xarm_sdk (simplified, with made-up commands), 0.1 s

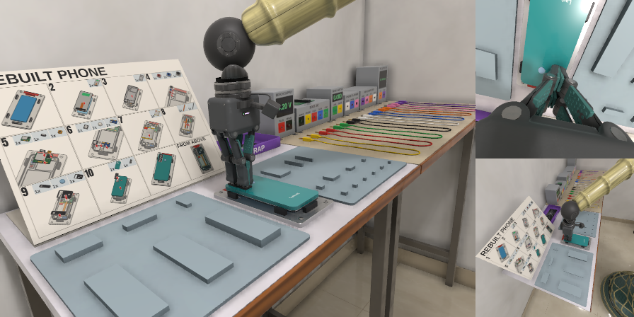R 779 -101 929, 0 0 -100, 3 100 0, 0. Camera 370 319 1140, 67 -69 -29, -73 -68 -7
arm.set_servo_cartesian([778.8, -101.0, 928.7, -179.9, 0.2, 178.5])
arm.set_gripper_position(0)

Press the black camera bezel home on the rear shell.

arm.set_servo_cartesian([778.9, -101.3, 927.4, -179.9, 0.2, 178.5])
